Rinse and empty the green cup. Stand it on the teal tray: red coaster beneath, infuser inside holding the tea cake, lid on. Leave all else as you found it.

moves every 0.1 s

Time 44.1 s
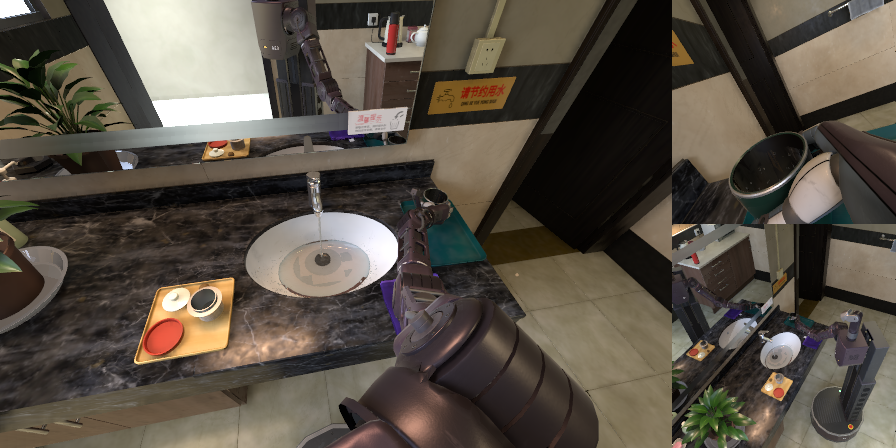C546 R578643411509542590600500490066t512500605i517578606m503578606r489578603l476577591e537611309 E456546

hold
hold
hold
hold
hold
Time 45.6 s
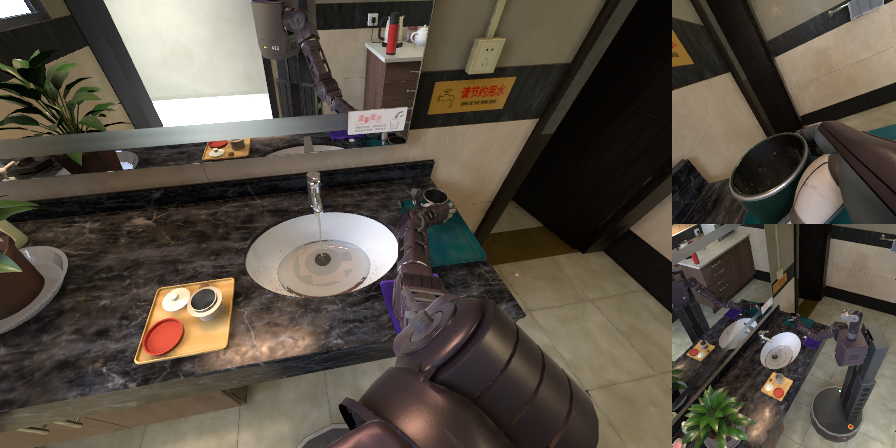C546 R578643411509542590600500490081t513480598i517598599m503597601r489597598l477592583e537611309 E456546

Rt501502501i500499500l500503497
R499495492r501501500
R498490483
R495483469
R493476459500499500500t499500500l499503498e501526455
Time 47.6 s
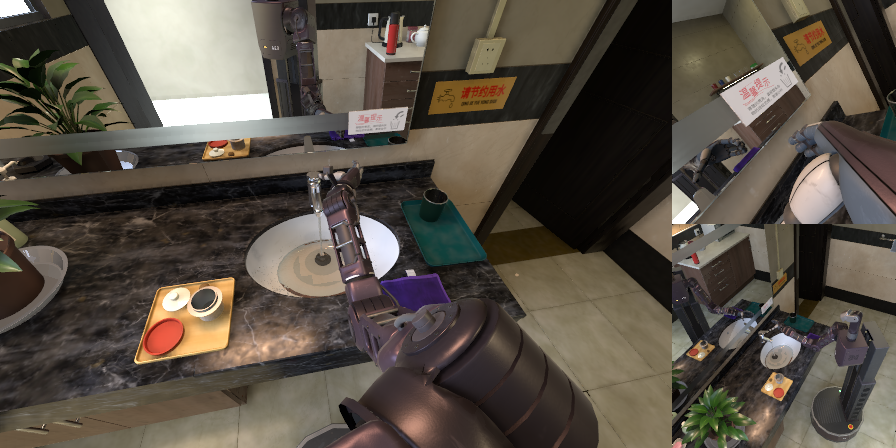C546 R499612414452526584587500550081t512482599i517597599m503597601r490598598l476596580e517618300 E456546

R487519508
R497523499
R501522496
R500521496
R500519497
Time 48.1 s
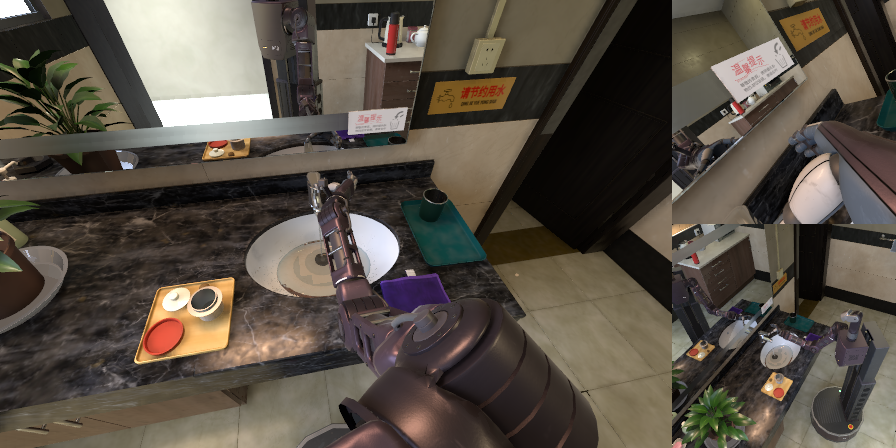C546 R497623414452526584587500550081t514481599i517597599m503597601r490598598l476596580e512618300 E456546

R500513498
Rt498500500
hold
Rt496501501
hold
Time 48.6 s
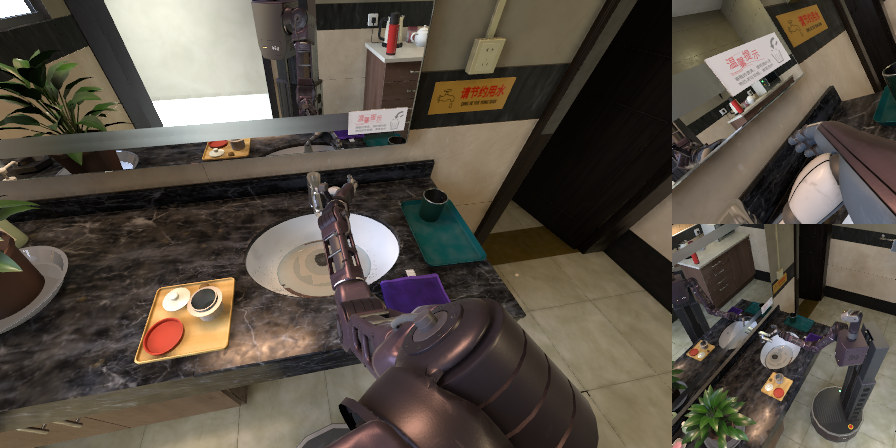C546 R497625414452526584587500550081t515481599i517597599m503597601r490598598l476596580e511618300 E456546

Rt495501500
hold
hold
R500500499t495501500
hold
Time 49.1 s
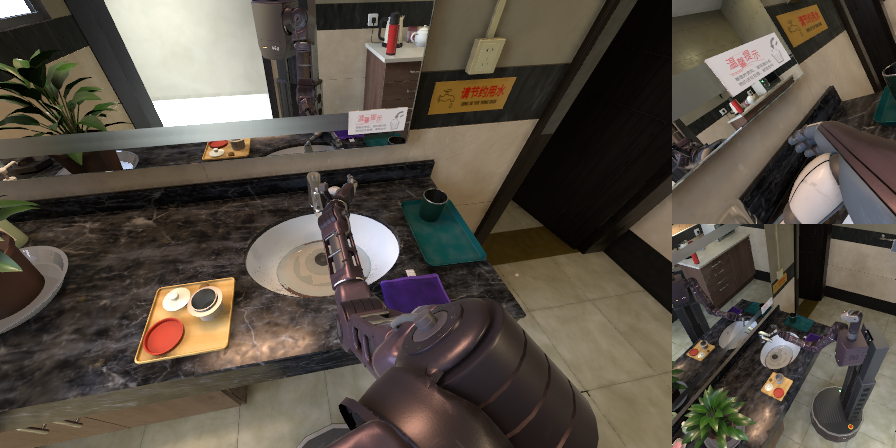C546 R497625414452526584587501550081t514481599i517597599m503597601r490598598l476596580e511618300 E456546

hold
Rt494501500
hold
hold
Rt494501500
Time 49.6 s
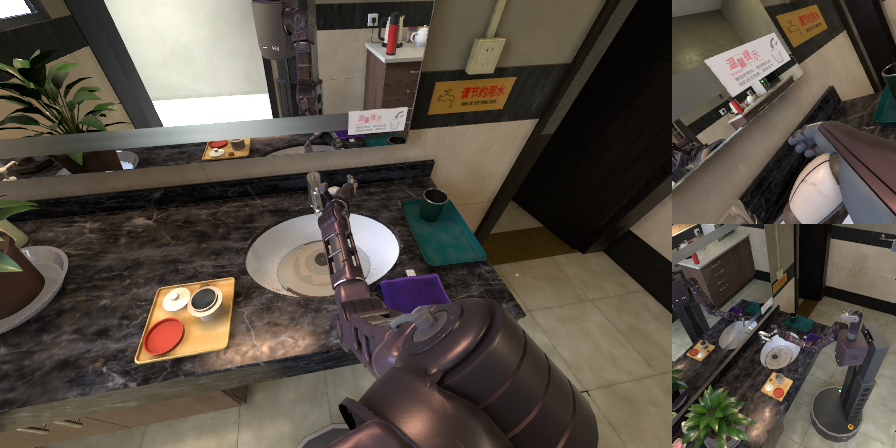C546 R497625414452526584587501550081t514481599i517597599m503597601r490598598l476596580e511618300 E456546

hold
hold
Rt493501500
hold
hold
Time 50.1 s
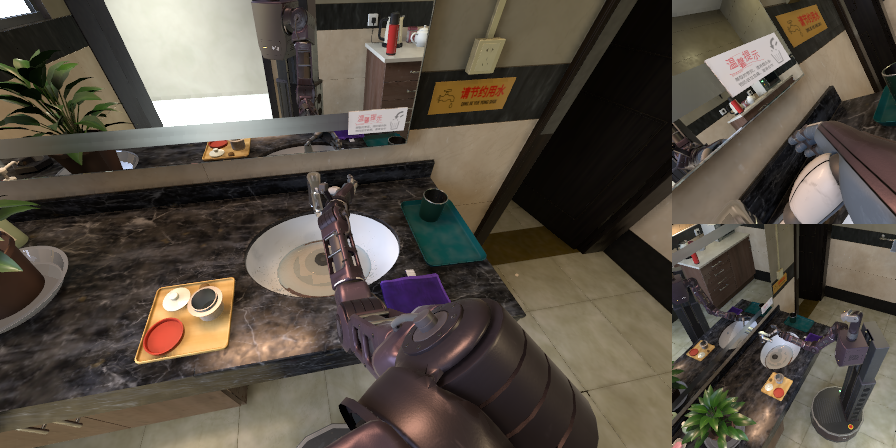C546 R497625414452525584587501550081t513481599i517597599m503597601r490598598l476596580e511618300 E456546

hold
hold
hold
hold
hold
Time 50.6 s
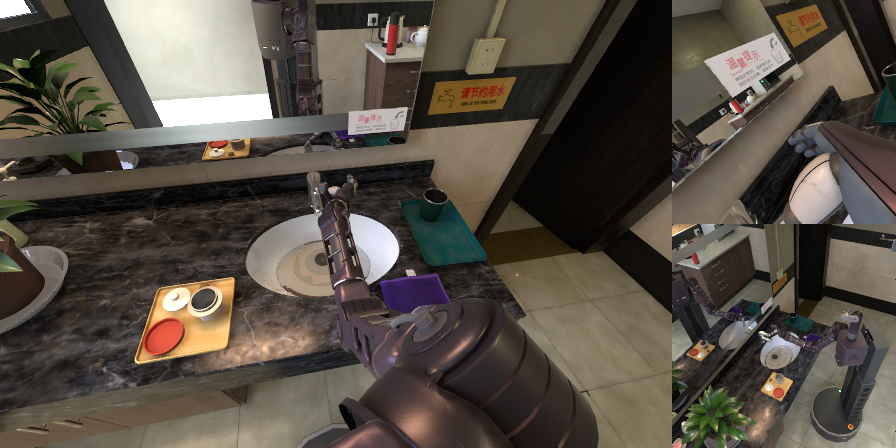C546 R497625414452525584587501550081t513481599i517597599m503597601r490598598l476596580e511618300 E456546

hold
Rt493501499
hold
hold
hold
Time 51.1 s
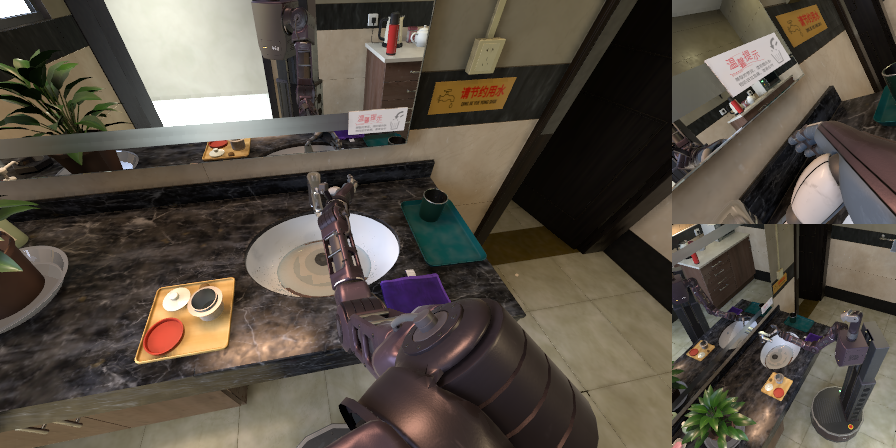C546 R497625414452525584587501550081t513482598i517597599m503597601r490598598l476596580e511618300 E456546

Rt494501500
hold
hold
Rt493501500
hold
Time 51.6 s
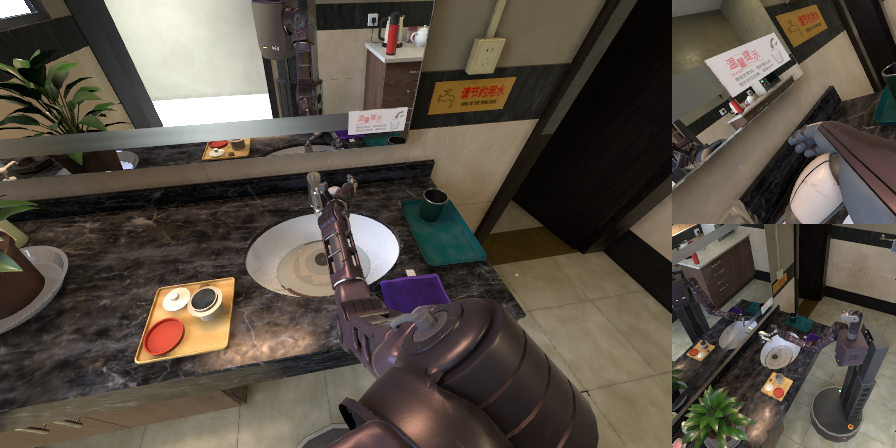C546 R497625414452525584587501550081t513482599i517597599m503597601r490598598l476596580e511618300 E456546

hold
hold
hold
hold
hold
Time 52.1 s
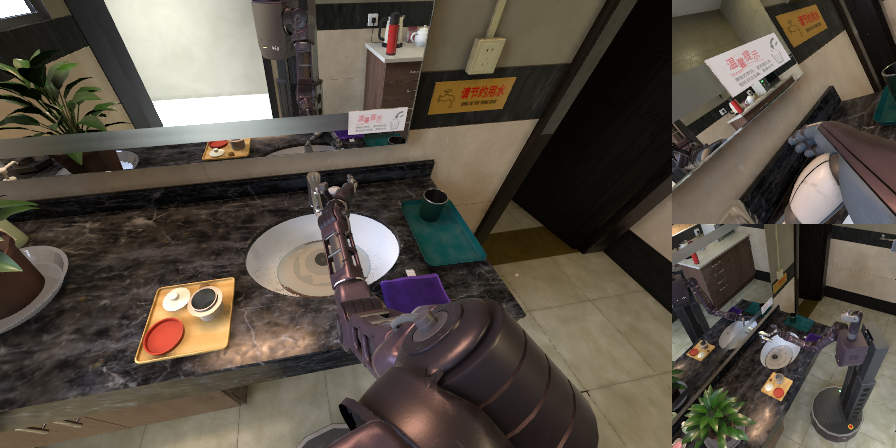C546 R497625414452525584587501550081t513482599i517597599m503597601r490598598l476596580e511618300 E456546

hold
hold
hold
hold
Rt493500500
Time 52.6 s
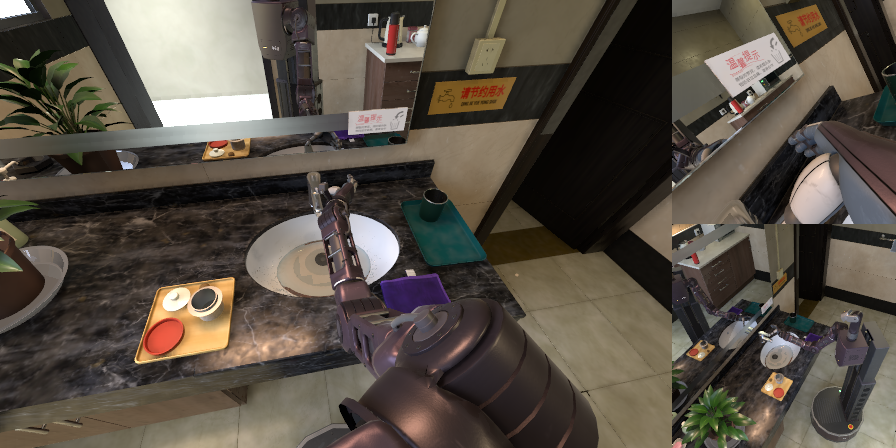C546 R497625414452525584587501550081t513482599i517597599m503597601r490598598l476596580e511618300 E456546

Rt494500500
hold
hold
hold
hold
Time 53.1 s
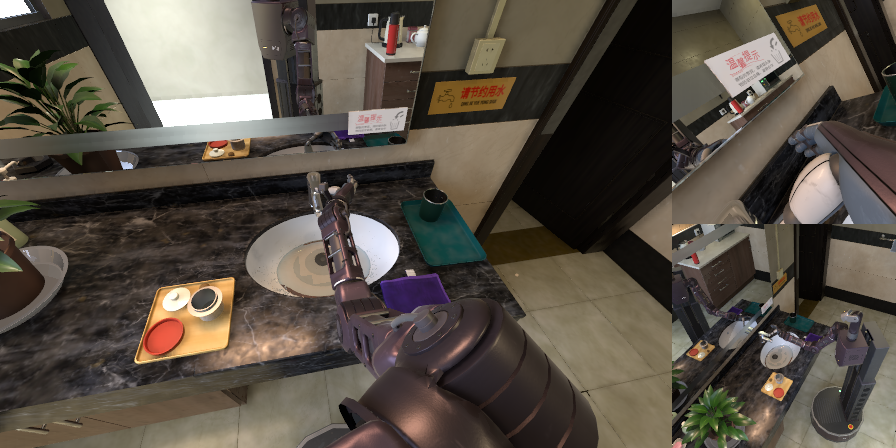C546 R497625414452525584587501550081t513481599i517597599m503597601r490598598l476596580e511618300 E456546

hold
hold
hold
hold
Rt494501499
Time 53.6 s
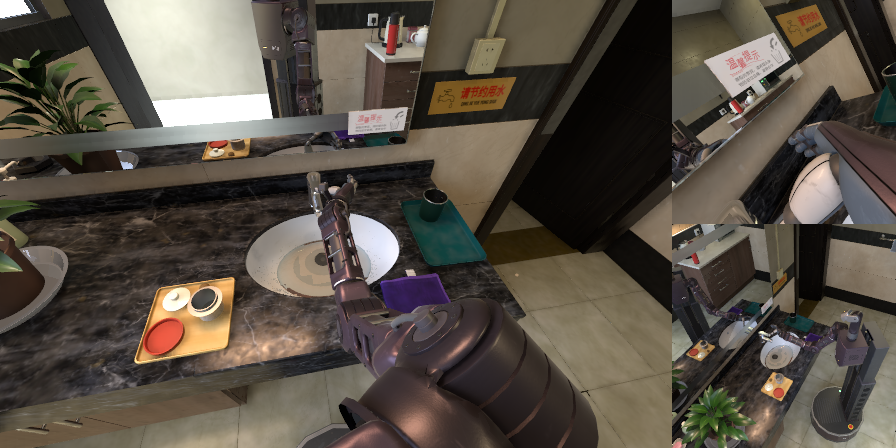C546 R497625414452525584587501550081t513481599i517597599m503597601r490598598l476596580e511618300 E456546

hold
R500496497t498503501r500496502l500496503
R501486494t499511504i500495502m501497501
R499475488500499498500t501522506i500489504m501493502e515505495
R492469479499496495500t502531505i500484505m500491502e520507493
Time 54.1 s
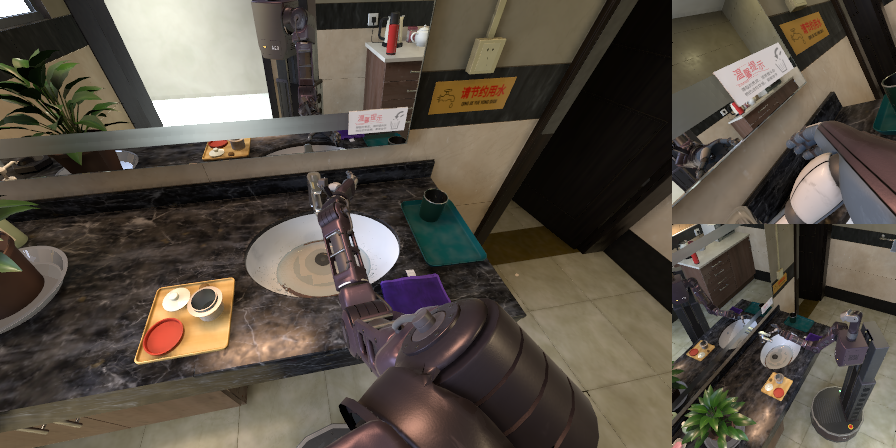C546 R497618410452527583586499550081t512497604i517589602m504592602r490595600l476592583e514619298 E456546

R481472470498492490500t501525502i500487503m500493501e519508489
R468482462497488485500t500483497i500507499m500503501e516508487
R459491458495485481500t500474496m500505500e515507488
R456496456495483479500e513505491
R455497456495481479500e510503494
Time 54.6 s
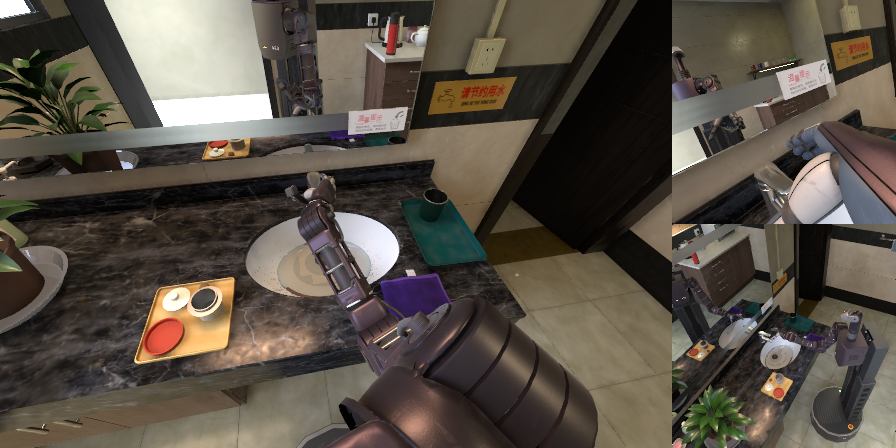C546 R479612390445549568569480570081t513487602i517593602m503593603r490595600l476592583e521623292 E456546

R454498455495480479500e507501498
R454499454495480479500e504499501
R454501455496479480500e500498504
R453503455496478480500e496497507
R453505455496477480500
